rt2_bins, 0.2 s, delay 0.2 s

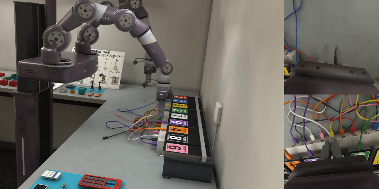R 506 -42 98, 1 -1 -100, 2 100 -1, 12. L 390 369 138, 0 0 -100, 1 100 0, 22. Base. Camera 560 -1283 523, -12 96 -26, 99 14 8

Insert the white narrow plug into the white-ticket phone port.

0 131 128 128 128 128 128 255 128 128 128 128 128 128 196 128 128 128
